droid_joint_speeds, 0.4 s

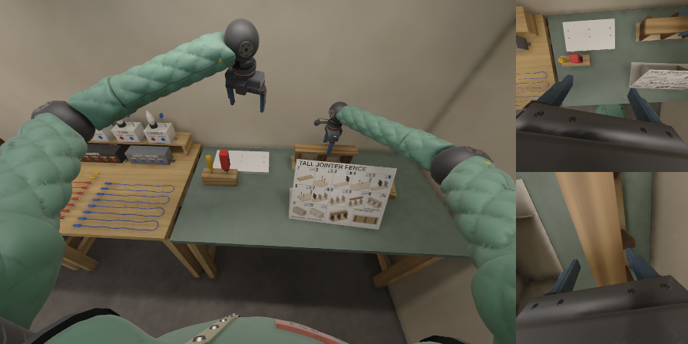R joints 70 32 -81 59 76 -79 -64, 987 -317 175, 1 0 -100, 100 1 1, 84. L joints 79 35 -68 111 -108 103 53, 768 83 523, 26 0 -97, -26 -96 -7, 100. Torso joints 903. Base. Camera 147 5 861, 67 4 -74, 7 -100 0

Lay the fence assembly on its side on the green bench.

[0.00, 0.01, 0.00, 0.01, 0.00, 0.00, 0.00, 0.65, 0.00, 0.00, 0.00, 0.01, 0.00, 0.00, 0.00, 0.09, 0.000, 0.000, 0.000, 0.000]
